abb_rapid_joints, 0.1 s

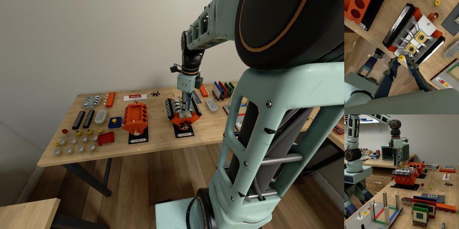R joints 5 7 4 109 0 65 -54, 435 -10 980, -1 0 -100, 80 -60 -1, 27. Torso joints 254. Base. Camera 0 123 1392, 70 -11 -71, -15 -99 0
MoveAbsJ [4.9,7.2,3.8,108.6,-0.4,64.8,-54.2], vmax, fine, tool0;
g_MoveTo 26.7;
Set_torso [253.6];
Set_base [0.0,0.0,0.0];

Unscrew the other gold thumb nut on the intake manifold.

MoveAbsJ [3.0,7.2,1.8,108.6,-0.4,64.9,-26.2], vmax, fine, tool0;
Set_base [0.0,0.1,0.0];
